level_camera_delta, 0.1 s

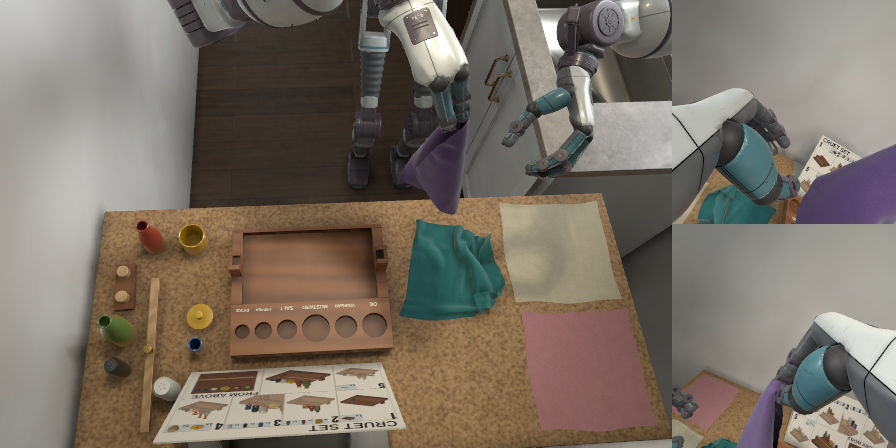R 190 621 453, 39 90 -21, 13 -27 -95, 0, tips 19 46 153, 30 60 154, 6 62 154. L 357 789 494, -75 48 -46, -52 1 86, 42, tips 22 -27 153, 30 -90 155, 6 -89 155. Base. Camera 1214, 3 91 41, 100 -3 0

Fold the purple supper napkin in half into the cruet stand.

R500500500t504514496i499493497m500498499 L500500500t500500500 B500500500
